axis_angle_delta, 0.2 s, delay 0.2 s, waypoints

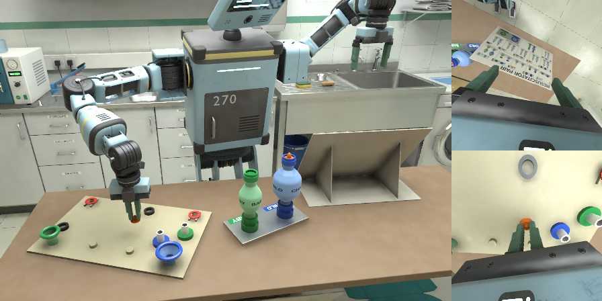R 403 -444 72, 0 0 -100, 23 97 0, 13. L 339 391 462, 0 0 -100, 0 100 0, 110. Base. Camera 1298 -424 700, -86 27 -43, 30 95 -1

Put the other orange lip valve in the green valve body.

right position: 2.7 9.6 4.0; rotation: -0.59 -0.15 -0.80 0.6; gripper: 1.0
left position: 0.0 0.0 0.0; rotation: -0.58 -0.82 -0.02 0.2
base: 0.0 0.0 0.0
